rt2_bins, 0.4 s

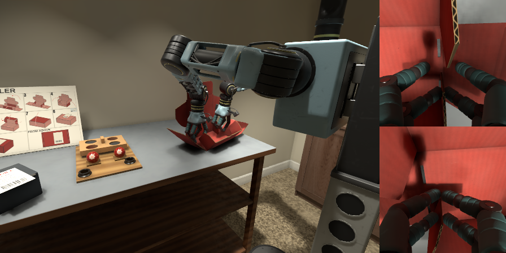R 495 -109 55, 14 0 -99, 0 100 0, 0, tips 18 -10 131, 19 6 125, -19 7 126, -19 -14 129. L 490 71 44, 0 1 -100, -1 100 1, 32, tips 19 24 131, 19 -24 131, -19 -6 126, -19 8 126. Base. Camera -147 684 385, 71 -64 -30, -66 -75 2

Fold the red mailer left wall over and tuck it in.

0 105 106 150 128 128 130 181 128 119 128 128 140 132 128 139 131 128 120 129 128 128 128 128 128 128 182 128 128 128 128 128 128 128 128 128 128 128 128 128 128 128
